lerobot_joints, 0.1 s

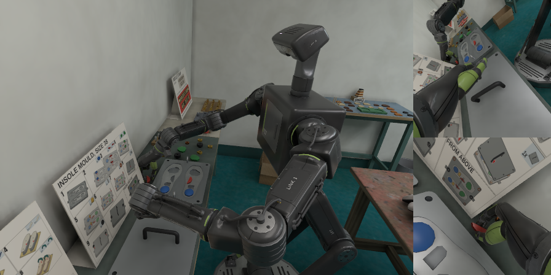R joints 44 37 -56 92 31 -64 41, 560 -181 15, 0 -1 -100, 99 12 -1, 12, tips 15 31 125, 24 57 126, 7 59 125, -10 41 64, -21 39 58. L joints 69 48 -79 85 112 -70 -74, 464 183 82, 0 -1 -100, 21 98 -1, 0, tips 65 -95 79, 23 -80 105, 5 -84 111, -13 -78 106, -31 -68 91. Torso joints 435. Base. Camera 418 799 699, -10 -89 -44, -99 9 5
{"right_j1.pos": 43.8, "right_j2.pos": 36.7, "right_j3.pos": -55.9, "right_j4.pos": 91.7, "right_j5.pos": 31.0, "right_j6.pos": -63.9, "right_j7.pos": 41.4, "right_grip.pos": 13, "right_thumb_x.pos": 14.7, "right_thumb_y.pos": 31.2, "right_thumb_z.pos": 124.6, "right_index_x.pos": 23.9, "right_index_y.pos": 57.3, "right_index_z.pos": 125.9, "right_middle_x.pos": 6.6, "right_middle_y.pos": 59.3, "right_middle_z.pos": 124.9, "right_ring_x.pos": -9.6, "right_ring_y.pos": 40.6, "right_ring_z.pos": 64.5, "right_little_x.pos": -21.4, "right_little_y.pos": 39.2, "right_little_z.pos": 57.9, "left_j1.pos": 68.7, "left_j2.pos": 47.8, "left_j3.pos": -78.9, "left_j4.pos": 85.1, "left_j5.pos": 112.0, "left_j6.pos": -70.3, "left_j7.pos": -74.0, "left_grip.pos": 0, "left_thumb_x.pos": 64.5, "left_thumb_y.pos": -95.3, "left_thumb_z.pos": 79.4, "left_index_x.pos": 23.1, "left_index_y.pos": -80.5, "left_index_z.pos": 104.8, "left_middle_x.pos": 4.5, "left_middle_y.pos": -83.9, "left_middle_z.pos": 111.2, "left_ring_x.pos": -13.4, "left_ring_y.pos": -78.4, "left_ring_z.pos": 105.8, "left_little_x.pos": -31.5, "left_little_y.pos": -68.5, "left_little_z.pos": 91.2, "t1.pos": 434.6, "forward.pos": 0.0, "left.pos": 0.0, "turn_left.pos": 0.0}

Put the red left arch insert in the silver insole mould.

{"right_j1.pos": 45.1, "right_j2.pos": 37.4, "right_j3.pos": -55.2, "right_j4.pos": 94.0, "right_j5.pos": 32.4, "right_j6.pos": -66.8, "right_j7.pos": 41.3, "right_grip.pos": 0, "right_thumb_x.pos": 15.2, "right_thumb_y.pos": 33.8, "right_thumb_z.pos": 124.4, "right_index_x.pos": 24.1, "right_index_y.pos": 54.2, "right_index_z.pos": 125.8, "right_middle_x.pos": 6.5, "right_middle_y.pos": 58.5, "right_middle_z.pos": 124.6, "right_ring_x.pos": -9.7, "right_ring_y.pos": 40.7, "right_ring_z.pos": 64.9, "right_little_x.pos": -21.2, "right_little_y.pos": 39.1, "right_little_z.pos": 58.3, "left_j1.pos": 68.7, "left_j2.pos": 47.9, "left_j3.pos": -78.8, "left_j4.pos": 85.2, "left_j5.pos": 112.0, "left_j6.pos": -70.3, "left_j7.pos": -73.9, "left_grip.pos": 0, "left_thumb_x.pos": 65.1, "left_thumb_y.pos": -96.2, "left_thumb_z.pos": 79.3, "left_index_x.pos": 23.1, "left_index_y.pos": -79.9, "left_index_z.pos": 104.5, "left_middle_x.pos": 4.4, "left_middle_y.pos": -84.6, "left_middle_z.pos": 110.6, "left_ring_x.pos": -13.4, "left_ring_y.pos": -78.3, "left_ring_z.pos": 105.8, "left_little_x.pos": -31.5, "left_little_y.pos": -69.0, "left_little_z.pos": 90.9, "t1.pos": 434.6, "forward.pos": 0.1, "left.pos": -0.1, "turn_left.pos": 0.0}
